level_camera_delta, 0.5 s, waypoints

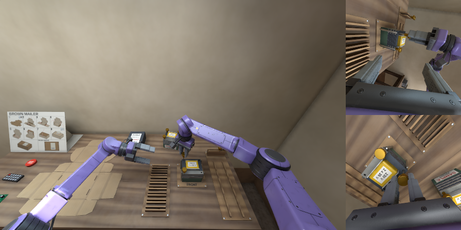R 64 564 446, 1 100 -2, -81 2 59, 24. L -121 527 400, 94 34 -1, 34 -94 0, 94. Base. Camera 1564, 0 56 83, 100 0 0

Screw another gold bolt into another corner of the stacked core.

R500531500500513500476 L500500500500500500501 B500500500
